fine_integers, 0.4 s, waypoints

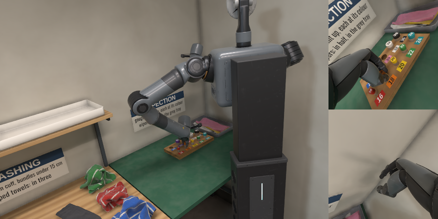R 635 155 453, 39 3 -92, 91 -19 37, 11, tips 17 27 124, 25 66 125, 6 43 74, -13 40 67. L 298 285 56, 5 -4 -100, -98 -21 -4, 7, tips 17 -33 123, 24 -53 124, 6 -60 124, -14 -43 56. Base. Camera -1007 341 770, 94 4 -34, -1 -99 -13
63509,15493,45291,22126,18340,4725,1145,1655,2689,12366,2524,6622,12526,560,4347,7441,-1309,4014,6692,29834,28470,5557,24364,-19743,978,705,1674,-3284,12281,2405,-5315,12387,560,-5965,12422,-1356,-4290,5646,0,0,0

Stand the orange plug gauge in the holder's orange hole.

63516,15475,45290,22128,18340,4726,1167,1659,2649,12403,2477,6632,12524,560,4349,7452,-1328,4012,6703,29852,28514,4858,24365,-19742,973,0,1820,-4765,11776,2405,-4815,12187,560,-4865,11822,-1341,-4250,5680,6,2,3
